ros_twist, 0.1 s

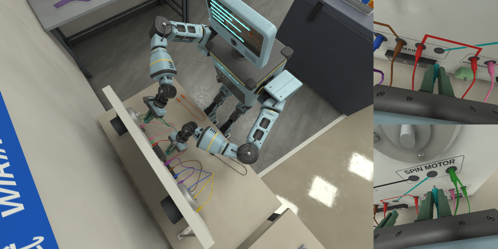R 639 -82 275, 74 -1 -67, -1 -100 0, 12. L 640 104 150, 74 0 -67, 0 -100 0, 11. Base. Camera 681 352 1133, -22 -30 -93, -80 60 -1

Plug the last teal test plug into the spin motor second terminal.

right_twist: {linear: {x: 0.000, y: 0.000, z: 0.000}, angular: {x: 0.00, y: 0.00, z: 0.00}}
right_gripper: {position: 0.000}
left_twist: {linear: {x: 0.095, y: -0.008, z: -0.001}, angular: {x: 0.00, y: 0.00, z: 0.00}}
left_gripper: {position: 0.000}
cmd_vel: {linear: {x: 0.000, y: 0.000}, angular: {z: 0.00}}
